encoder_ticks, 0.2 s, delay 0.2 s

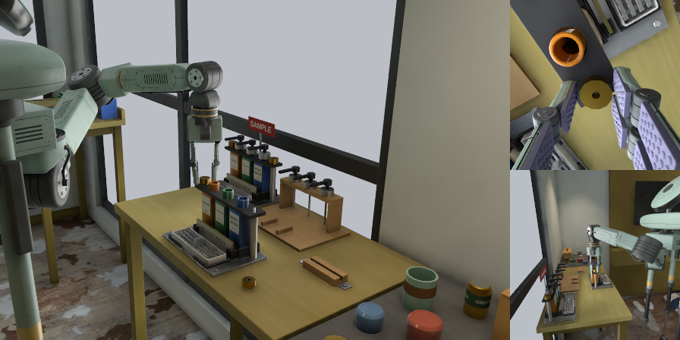R joints -40 113 69 116 60 97 53, 577 -161 138, 0 0 -100, -71 71 0, 31. Torso joints 562. Camera -271 -987 545, 75 59 -32, 62 -78 2
1588,3334,2838,3372,2734,3149,2653,31,562

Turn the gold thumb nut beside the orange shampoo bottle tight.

1588,3334,2839,3371,2733,3148,2069,31,562
